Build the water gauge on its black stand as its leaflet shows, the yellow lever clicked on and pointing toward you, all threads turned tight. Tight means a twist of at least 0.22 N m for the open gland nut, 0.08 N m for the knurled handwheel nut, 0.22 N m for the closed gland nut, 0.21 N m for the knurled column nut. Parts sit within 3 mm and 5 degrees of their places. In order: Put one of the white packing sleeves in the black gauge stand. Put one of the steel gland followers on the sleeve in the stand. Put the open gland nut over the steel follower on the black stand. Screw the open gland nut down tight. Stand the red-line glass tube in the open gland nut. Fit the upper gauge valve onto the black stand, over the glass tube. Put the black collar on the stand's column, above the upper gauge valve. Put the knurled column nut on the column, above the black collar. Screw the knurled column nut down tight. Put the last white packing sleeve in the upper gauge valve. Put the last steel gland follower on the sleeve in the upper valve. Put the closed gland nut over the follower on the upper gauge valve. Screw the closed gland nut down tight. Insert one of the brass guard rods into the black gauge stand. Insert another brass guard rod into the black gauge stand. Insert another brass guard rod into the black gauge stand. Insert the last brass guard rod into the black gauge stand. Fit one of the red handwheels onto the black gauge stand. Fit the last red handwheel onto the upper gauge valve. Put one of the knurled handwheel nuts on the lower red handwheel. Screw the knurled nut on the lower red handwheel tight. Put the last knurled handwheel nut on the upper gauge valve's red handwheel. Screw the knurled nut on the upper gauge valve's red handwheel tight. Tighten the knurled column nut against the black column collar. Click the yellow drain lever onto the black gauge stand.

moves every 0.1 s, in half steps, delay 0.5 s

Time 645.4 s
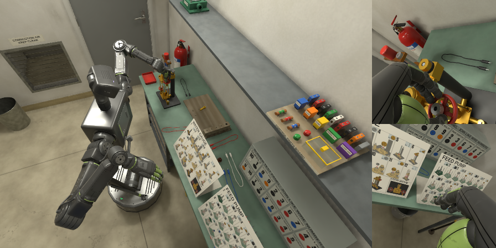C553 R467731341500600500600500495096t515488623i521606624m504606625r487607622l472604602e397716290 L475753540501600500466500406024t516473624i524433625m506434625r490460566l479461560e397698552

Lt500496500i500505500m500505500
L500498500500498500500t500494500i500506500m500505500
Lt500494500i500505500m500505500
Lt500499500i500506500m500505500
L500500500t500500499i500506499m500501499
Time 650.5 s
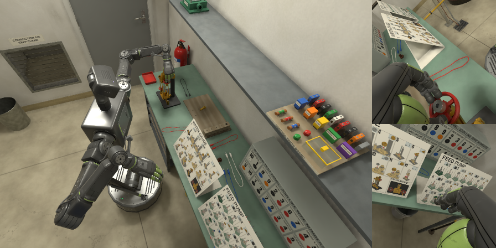C553 R466731341500600499600500495096t515488623i521606624m504606625r487607622l472604602e397716290 L475754540499600500463500593025t515473625i523433625m506433626r490459564l478460558e397719556

L500498500501424498500
L500496500500424500500
L501496498500424500500
L501498498500424500500e489452481
L501498498500424500500
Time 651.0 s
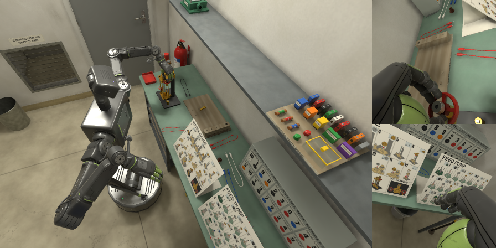C553 R466731341500600499600500495096t515488623i521606624m504606625r487607622l472604602e397716290 L474754540500600500411500545025t515473625i523433625m506433626r490460566l479460559e380713551

L503498499500422500500
L502500501500422500500
L503498499501422498500e549486514
L503498499501424498500
L502498501500424500500
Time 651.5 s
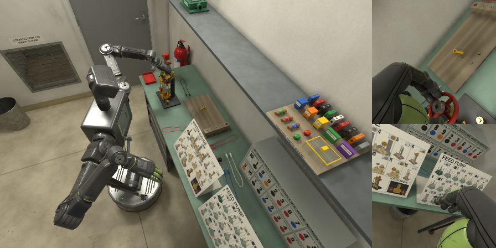C553 R466731341500600499600500495096t515488623i521606624m504606625r487607622l472604602e397716290 L474753540500600500403500476025t515473625i523433625m506433626r490460566l479460560e375701546

L502500501500424500500
L503500499500442500500
L501500498500474500500
hold
hold
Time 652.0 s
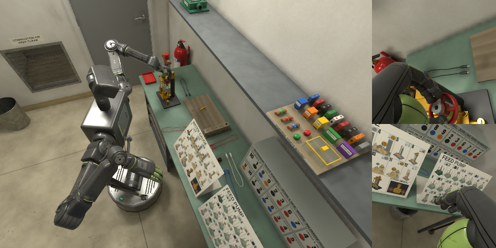C553 R466731341500600499600500495096t515488623i521606624m504606625r487607622l472604602e397716290 L474753540500600500443500418025t515473625i523433625m506433626r490460566l479460560e389696549

hold
L500498500t500498500i500499501m500502500
Lt500494500i500503501m500506500
hold
Lt500495500i500506500m500506500
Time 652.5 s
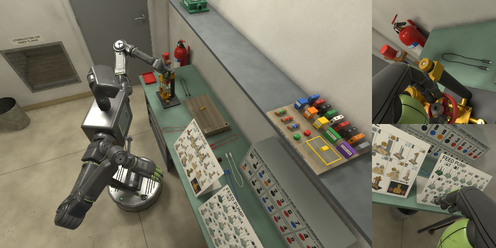C553 R466731341500600500600500495096t515488623i521606624m504606625r487607622l472604602e397716290 L475753540500600500466500406025t515473625i523433625m506433626r490460566l479460560e398698552

Lt500500499i500507500m500506500
Li500507500m500506500
Li500507499m500501499
Li500507499
Lt500500501i500506500
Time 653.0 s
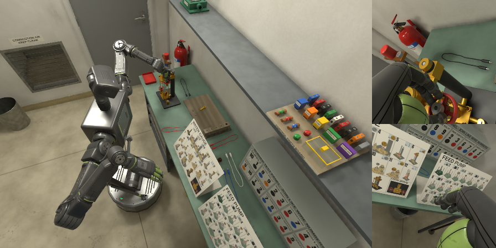C553 R466731341500600500600500495096t515488623i521606624m504606625r487607622l472604602e397716290 L475753540500600500466500406016t515469625i523437626m506439626r490460566l479460560e398698552

Lt501494499i499503499m499506498
Lt501484496i498506497m499510497r500500497l500500498
Lt501486496i498506496
Lt501485495i498508496m500510496r500500497l501500497
Lt501484494r500500497
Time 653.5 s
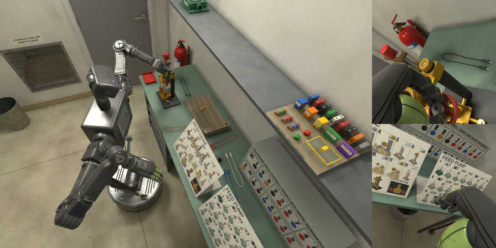C553 R466731341500600500600500495096t515488623i521606624m504606625r487607622l472604602e397716290 L475753540500600500466500406013t515471624i524445626m507441625r490460566l479460560e398698552

Lm499511495r500500497l501500498
Lt501482494i498509497r500500497l500500498
Lr500500497l500500498
Lm500512494l500500498
L498498499500528500500t500481493i498510496r500499497l500499498
L498498499499572502500l500499498
L496498500499594502500t500479492m499513494l500499498
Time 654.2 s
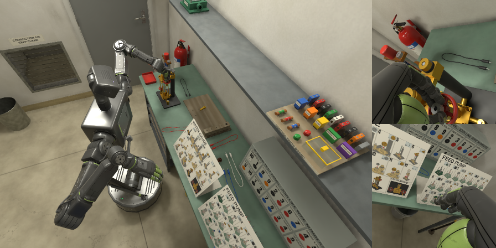C553 R466731341500600500600500495096t515488623i521606624m504606625r487607622l472604602e397716290 L475753540500600500466500406009t516468624i523445625m506442626r490460561l479460556e398698552

L496500500498594499500t500477491i498510495m499513493r500499499l500499498
L497500501498590499500
L498500504498586499500t499478492i498511495m499514493r499499499
L498500504498582499500r499499499e475546505
L498500504498582499500
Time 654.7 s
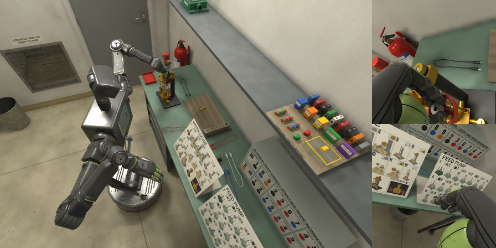C553 R467731341500600500600500495096t515488623i521606624m504606625r487607622l472604602e397716290 L475753540499600500436499423009t516468624i523446625m507443625r490460558l479459553e385696548

L500500504500586500500e512562524
L500500504500588500500
L502500505498596499500
L503500504497606501500
L503500504500610500500t498478492i498511496r500499499
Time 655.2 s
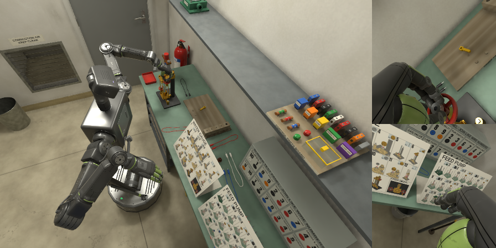C553 R466731341500600500600500495096t515488623i521606624m504606625r487607622l472604602e397716290 L475753539500600500400500494008t516467624i523445625m505443625r490458556l478458551e375705547

L503500504500610500500
L505500503499610502500
L505500503499606502500t497479492r500499500
L506500501499570502500
L506498501500526500500
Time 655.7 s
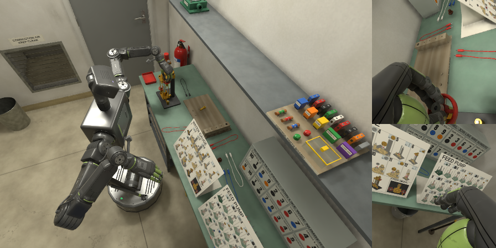C553 R466731341500600500600500495096t515488623i521606624m504606625r487607622l472604602e397716290 L474753540500600500433500574008t516467624i523445625m505444625r490458556l478458551e390718555

L504498500
L504500500500500500500
Lt497484494i498510496m500511495
Lt499494498i499504499m500504498
Lt500501500i500499500m500499500
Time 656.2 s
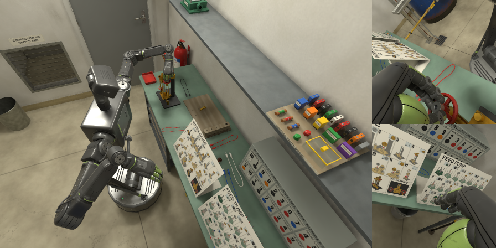C553 R466731341500600500600500495096t515488623i521606624m504606625r487607622l472604602e397716290 L474753540500600500508500600008t516467624i524444626m505444625r490457556l478458551e409723557

Lt500503500i500497500m500497500
Lt500505500i500495500m500495500
Lt500507500i500490499m501491500r500501502l500501501
L501498498t500504501i499490499m501493500r500502506l501502505
Lt500501501i499493499r500502504l500501504
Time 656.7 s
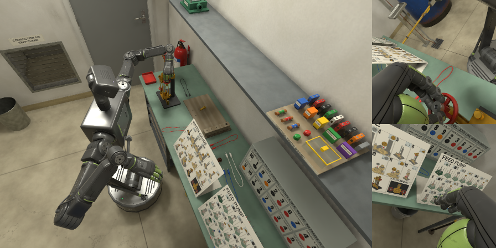C553 R466731341500600500600500495096t515488623i521606624m504606625r487607622l472604602e397716290 L474753540500600500509500600010t516468624i525443626m505443625r490457556l478458551e409723557

L499498497500496500500i499499500m501499500r500503504l500501503
L499498497500472500500i500502500r500502504l500500502
L498498499502442501500
L496498500502426501500
L496498500500424500500r500500502l500500502e428484491
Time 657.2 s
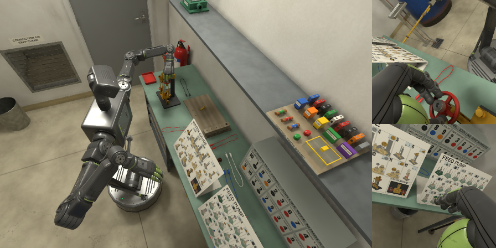C553 R467731341500600499600500495096t515488623i521606624m504606625r487607622l472604602e397716290 L475754540500600500509500600026t515474624i524431625m505434625r490459560l478460555e410723557

L498498499501424498500r500499501
L501498498501424498500r500499501
L501498498500426500500r500499501l501500501
L500498500500426500500l501500501
L500498500501424498500e446474478
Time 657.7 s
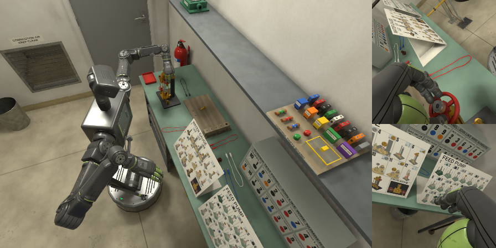C553 R466731341500600499600500495096t515488623i521606624m504606625r487607622l472604602e397716290 L475754540499600500459499591024t515473625i524433625m506434625r490461564l478460557e396719556

L499498497501424498500
L501498498500424500500l500501501
L501498498500424500500
L501498498500424500500e494450481
L501498498500422500500
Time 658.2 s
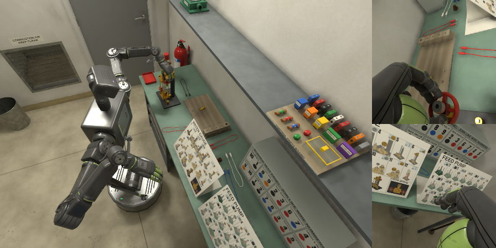C553 R466731341500600499600500495096t515488623i521606624m504606625r487607622l472604602e397716290 L474754540500600500409499542024t515473625i524433625m506434625r490460566l479460559e380713551

L502498501501422498500
L502498501501424498500e538478505
L503498499500424500500
L503498499500422500500
L502498501500422500500
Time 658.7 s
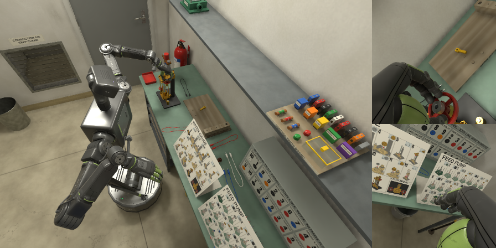C553 R466731341500600499600500495096t515488623i521606624m504606625r487607622l472604602e397716290 L474754540499600500404499472024t515473625i524433625m506434625r490460566l479461560e376699545

L502498501500428500500
L503500499500454500500
L500500500500482500500
hold
hold
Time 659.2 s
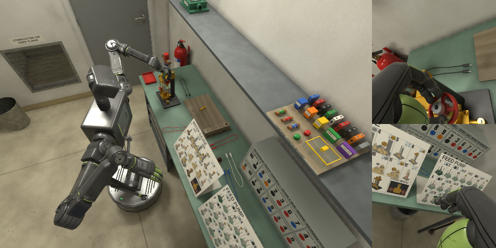C553 R466731341500600500600500495096t515488623i521606624m504606625r487607622l472604602e397716290 L474753540500600500447500415024t515473625i524433625m506434625r490460566l479461560e391696549

hold
hold
L501500498t500494500i500504500m500505500
hold
Lt500494500i500504500m500505500
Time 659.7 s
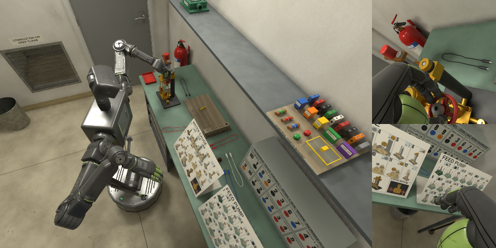C553 R466731341500600500600500495096t515488623i521606624m504606625r487607622l472604602e397716290 L475753540500600500466500406024t515473625i524433625m506434625r490460566l479461560e397698551

Lt500499500i500504500m500505500
Li500504500m500505500
Li500504500m500505500
Li500505500m500500499
Li500505500m500499499
Li500505500
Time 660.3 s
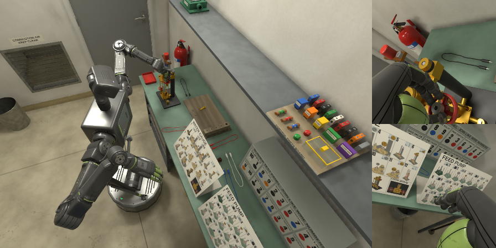C553 R466731341500600500600500495096t515488623i521606624m504606625r487607622l472604602e397716290 L475753540500600500466500406015t515469625i524437625m506439625r490460566l479461560e397698551

Lt500494498i499501499m500502499
Lt501486496i498504498m500506498r500500498l500499498
Lt501482494i498506497m499508497r500500497l501500497
Lt502481494i498509497m499509497l501499497
Lr500500497l501499497
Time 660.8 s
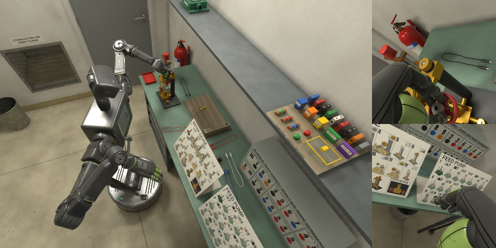C553 R466731341500600500600500495096t515488623i521606624m504606625r487607622l472604602e397716290 L475753540500600500466500406012t515469625i524444626m506440625r490460566l479461560e397698551

Lt501482494r500500497
Lm500508496l500500498
Lr500500497l500500498
L499498502500520500500
L499498502500564500500r500499497l500499498
L499498502500592500500t501480493m500508496l500499498
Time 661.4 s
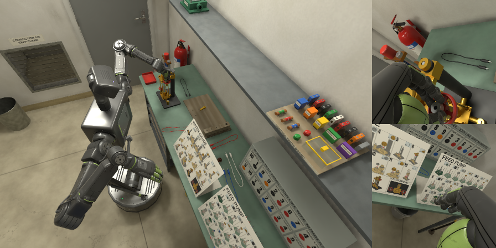C553 R466731341500600500600500495096t515488623i521606624m504606625r487607622l472604602e397716290 L475754540500600500466500406008t515467624i524444625m506442625r490460562l479460556e397698551

L499500502500594500500t501478492i498509496m500509496r500499498
L498500504498590499500t501476490i498510495m500510495l500499498
L501500503498586499500t501475490i498511495m500511495r499499499
L501500503498582499500e473544504
L501500503498582499500r499499499e489562517
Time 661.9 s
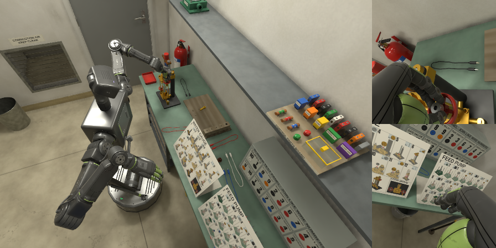C553 R466731341500600500600500495096t515488623i521606624m504606625r487607622l472604602e397716290 L475753540499600500431500427008t516467624i523445625m506442625r490459558l479459553e385696548

L503500504500586500500
L504500502500588500500
L504500502498594499500
L504500502498604499500t499476491r500499499
L504500502500610500500
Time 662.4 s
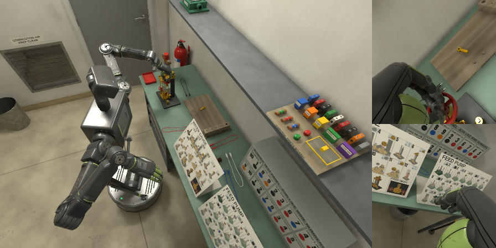C553 R466731341500600500600500495096t515488623i521606624m504606625r487607622l472604602e397716290 L474753540500600500400500498008t517466624i524444625m507442625r490458557l478458551e375705547

L504500500499612502500
L504500500499610502500
L504500500498608499500
L504500500497578501500
L505498498499534502500
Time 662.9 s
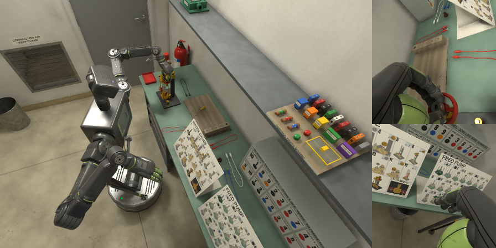C553 R466731341500600500600500495096t515488623i521606624m504606625r487607622l472604602e397716290 L474753540500600501438500578008t517466624i524444625m507442625r490457556l478458551e389717554

Lt498477490m499512494
L504500497500502500500
hold
Lt498479492i497511496m499511495
Lt499490497i499505498m500505498
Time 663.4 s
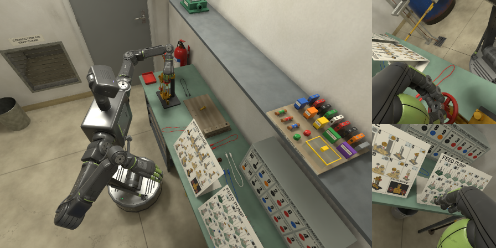C553 R466731341500600500600500495096t515488623i521606624m504606625r487607622l472604602e397716290 L474753540500600500508500600008t517465624i525444625m507442625r490457556l478458551e409722557

Lt500501500i500499500m500499500
Lt500503500i500497500m500497500
Lt500504500i500496500m500496500
Lt498506500i500492500m500493500r500501502l500501501
L501498498t498506500i500492500r500502506l501502505
Lt498503500i499494500r500501505l500502504
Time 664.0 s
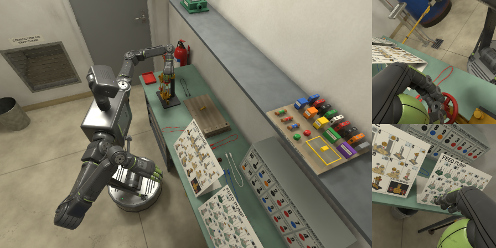C553 R466731341500600500600500495096t515488623i521606624m504606625r487607622l472604602e397716290 L474754540500600500509500600009t517467624i525443625m507441625r490457556l478458551e410723557

Lt499500500i499498500r500501503l501502506
L498498499500476500500r500500502
L498498499502446501500r500500502l501500504
L498498499503428499500r500500502l500500502e428486495
L496498498501424498500r500500502
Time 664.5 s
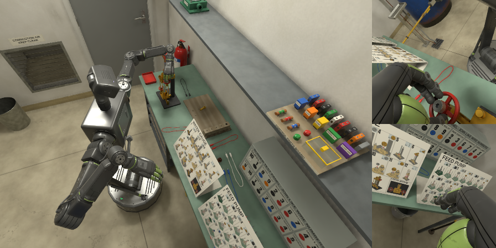C553 R467731341500600500600500495096t515488623i521606624m504606625r487607622l472604602e397716290 L475754540500600500509500600025t516474624i525433625m507434625r490459560l478460554e410723557

L498498499500424500500r500500502l500500501
L498498499500424500500r500500502
L500498500501426498500
L501498498501424498500
L501498498500424500500r500501501
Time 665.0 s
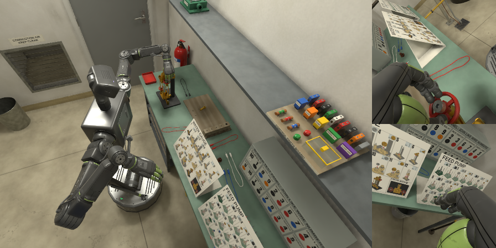C553 R466731341500600500600500495096t515488623i521606624m504606625r487607622l472604602e397716290 L475754540500600500461500592024t516473624i524433625m507433625r490459563l478461559e397720556

L498498499500424500500e456466476
L500498500501424498500
L501498498501424498500
L501498498500424500500e494448481
L503498499500422500500
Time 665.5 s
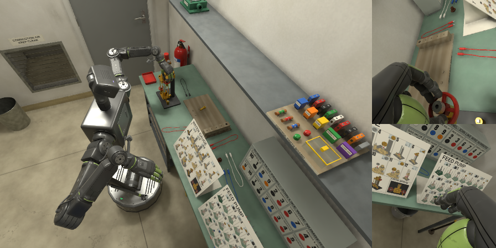C553 R466731341500600499600500495096t515488623i521606624m504606625r487607622l472604602e397716290 L474754540499600500410499544024t516473624i524433625m507433625r490459565l478461560e380712551

L503498499500422500500
L503498499500422500500e538476505
L502498501501424498500
L502498501501424498500
L503498499500424500500
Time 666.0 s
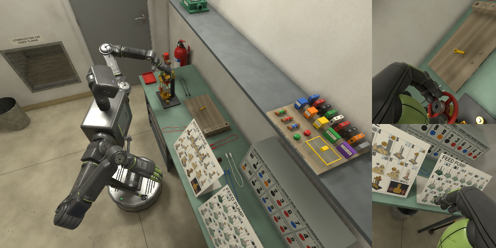C553 R466731341500600499600500495096t515488623i521606624m504606625r487607622l472604602e397716290 L474754540500600500403500475024t516473624i524433625m507433625r490460566l478461559e376699545

L503500499500424500500
L502500501500446500500
L500500500500478500500
L498498499
hold
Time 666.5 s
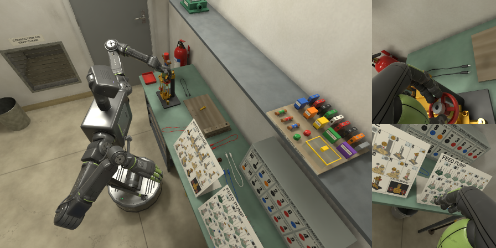C553 R466731341500600500600500495096t515488623i521606624m504606625r487607622l472604602e397716290 L474753540500600500444500417024t516473624i524433625m507433625r490460566l478461559e390695549

hold
hold
Lt499495500i500505500m500505500
hold
Lm500505500
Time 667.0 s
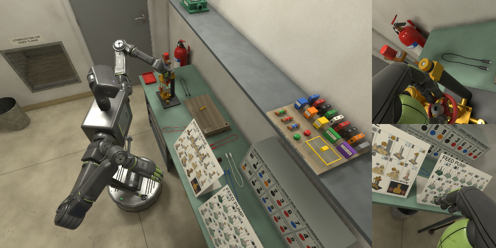C553 R466731341500600500600500495096t515488623i521606624m504606625r487607622l472604602e397716290 L475754540500600500466500406024t516473624i524433625m507433625r490460566l478461559e397697551

Lt500501500i500505500m500505500
Lt500501500i500505500m500505500
Li500505500m500505500
Li500505500m499500500
Li500505500
Li499505500
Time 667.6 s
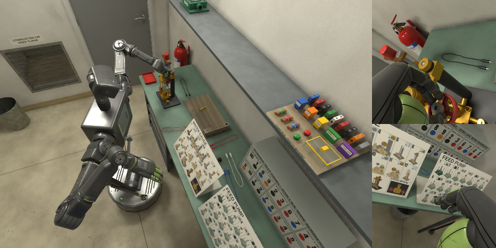C553 R466731341500600500600500495096t515488623i521606624m504606625r487607622l472604602e397716290 L475754540500600500465500406016t515469625i524438625m507438625r490460566l478461559e397697551

Lt501493499i499503499m500504499
Lt501485496i498506497m500508497r500500497l501500498
Lt501486496
Lt501485495i498507497m500507497r500500497l501499497
Lt502483494i498508496m500509496r500500497l501500497
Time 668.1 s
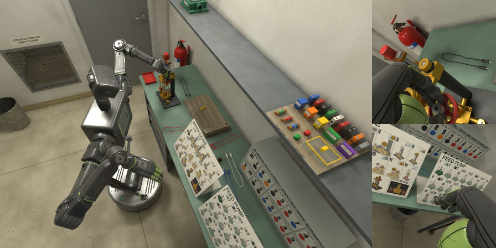C553 R466731341500600500600500495096t515488623i521606624m504606625r487607622l472604602e397716290 L475754540500600500465500406013t515471625i525444626m506441626r490460566l478461559e397697551

Lr500500497
Lr500500497l500500498
Li498508497r500500497l500500498
L500498500500512500500l500500498
L500498500500554500500r500499497l500499498
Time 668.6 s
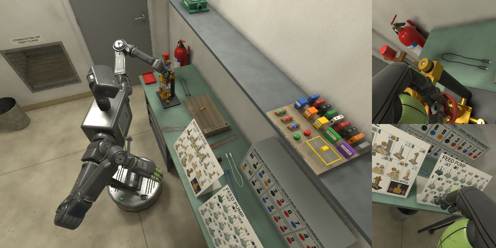C553 R466731341500600500600500495096t515488623i521606624m504606625r487607622l472604602e397716290 L475754540500600500465500406009t515468624i524445625m507442625r490460562l479461556e397697551

L497498501500588500500
L497498501498596499500t501482494l500499498
L499500502497590501500t500480493i498509496m499510495r500499499l500499499
L499500502498586499500t500478492i497511496m499511495l500499499
L499500502500582500500t500476491i497512495m499512494r500498499e470538501
L499500502500582500500e486560515
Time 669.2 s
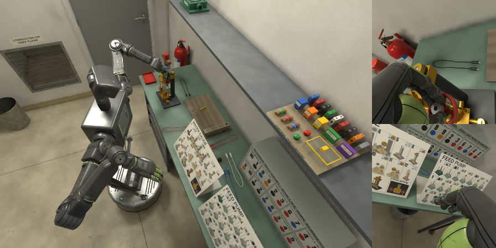C553 R466731341500600500600500495096t515488623i521606624m504606625r487607622l472604602e397716290 L475754540500600500434500425009t516468624i524445625m507443625r490460558l479460553e386696548

L502500501497584501500t499477491
L502502501497586501500
L502502501499594502500
L502500501499602502500
L502500501497608501500
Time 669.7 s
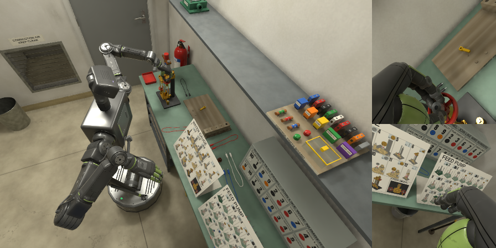C553 R466731341500600500600500495096t515488623i521606624m504606625r487607622l472604602e397716290 L474753540500600501400500496008t517467624i524445625m507443625r490458556l478459551e375704547

L502500501497610501500t498477491
L504500502499610502500
L504500502499610502500
L504500500499586502500
L504500500499542502500
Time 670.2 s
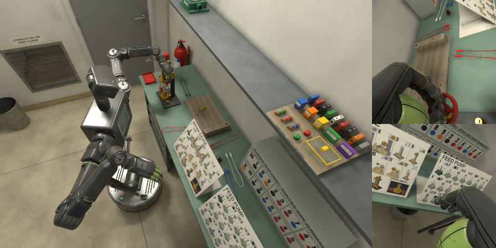C553 R466731341500600500600500495096t515488623i521606624m504606625r487607622l472604602e397716290 L474753540500600500434500576008t517467624i524445625m507443625r490458556l478459551e388717554

Lt497478491i497512495
hold
hold
hold
Lt498489496i498506498m499506497
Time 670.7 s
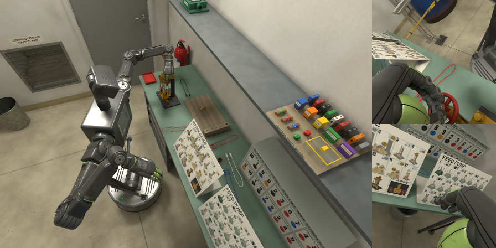C553 R466731341500600500600500495096t515488623i521606624m504606625r487607622l472604602e397716290 L474754540500600500508500600008t517466624i524444625m507443625r490458556l478459551e409723557

Lt500501500i499500500m500501500
Lt500502500i500498500m500498500
Lt500504500i500496500m500496500
Lt499507500i500491499m500492499r500501502l500501501
Lt498507500i500491499m500492500r500503503l500501504
Lt498502500i499493499m500495500r500502506l500501503
Li499498500r500501504l501501505
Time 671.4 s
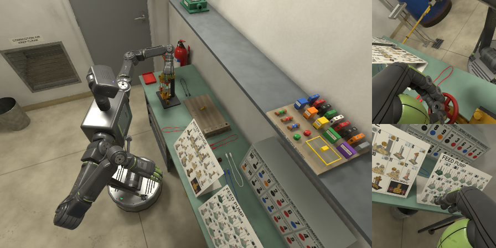C553 R466731341500600500600500495096t515488623i521606624m504606625r487607622l472604602e397716290 L474754540500600500509500600010t518468624i525443626m507442625r490458556l478459551e410723557

L496496498502482501500r500500503l500500503
L498498499502452501500r500500502l500500503
L498498499501432498500r500500502l500500502
L496498498501426498500r500500502e428486493
L496498498500424500500r500500502
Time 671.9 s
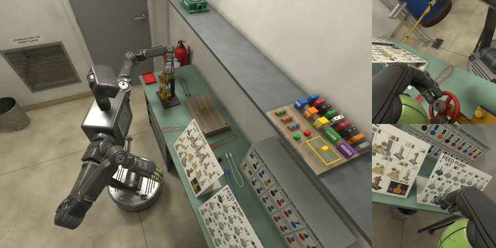C553 R467731341500600499600500495096t515488623i521606624m504606625r487607622l472604602e397716290 L475754540500600500509500600026t516474624i524432625m507434625r490460560l478460554e410723557

L498498499500424500500r500500502l501500501
L500498500500424500500
L501498498501424498500l500501501
L499498497501424498500l500501501
L499498497500424500500
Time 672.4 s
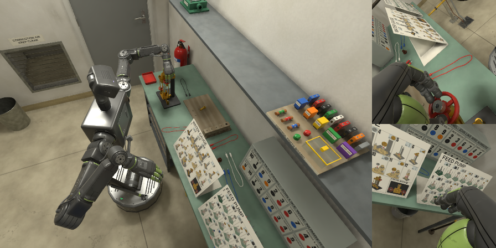C553 R466731341500600499600500495096t515488623i521606624m504606625r487607622l472604602e397716290 L475754540500600500458499591024t516473624i524433625m507434625r490460564l478460558e394719556

L500498500500424500500
L502498501500424500500e473454478
L503498499500424500500
L501498498501424498500
L501498498501424498500e518460491
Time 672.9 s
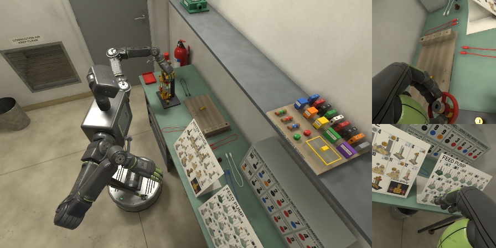C553 R466731341500600499600500495096t515488623i521606624m504606625r487607622l472604602e397716290 L474754540500600500408500540024t516473624i524433625m507434625r490460566l479461560e378711550

L503498499500422500500
L504498500500422500500
L502498501500422500500
L502498501500424500500
L503498499500424500500
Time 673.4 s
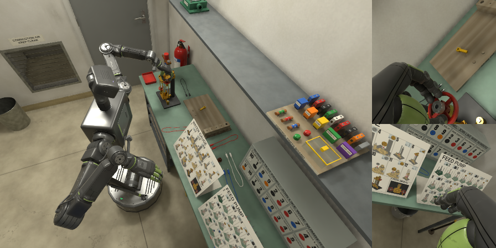C553 R466731341500600499600500495096t515488623i521606624m504606625r487607622l472604602e397716290 L474754540500600500404500471024t516473624i524433625m507434625r490460566l479461560e376697545

L501500498501442498500e565520522
L500500500502472501500
hold
hold
hold
